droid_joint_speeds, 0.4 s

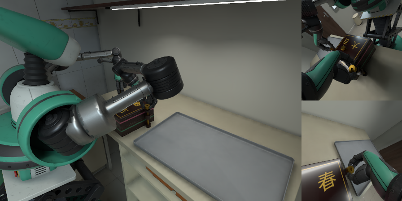R joints 125 27 -103 113 81 -105 130, 468 -80 122, -1 0 -100, 65 -76 0, 18, tips 15 30 124, 24 63 125, 6 63 125, -10 43 56, -22 42 51. L joints 113 52 -96 91 133 -85 -80, 476 163 120, 1 0 -100, 47 88 0, 18, tips 14 -31 123, 24 -64 125, 5 -64 125, -10 -43 56, -22 -42 51. Torso joints 188. Base. Camera -15 -643 529, 60 66 -46, 73 -68 -3

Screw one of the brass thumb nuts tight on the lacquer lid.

[0.02, 0.00, -0.02, 0.01, 0.01, 0.02, 0.00, 0.97, -0.008, -0.037, 0.017, 0.003, 0.019, 0.006, 0.000, 0.018, 0.007, 0.000, 0.000, 0.000, 0.000, 0.000, 0.000, 0.00, 0.00, 0.01, 0.00, 0.00, 0.02, 0.04, 0.96, -0.001, 0.032, 0.012, 0.004, -0.017, 0.005, 0.001, -0.014, 0.006, 0.000, 0.000, 0.000, 0.000, 0.000, 0.000, -0.001, 0.000, 0.000, 0.000]
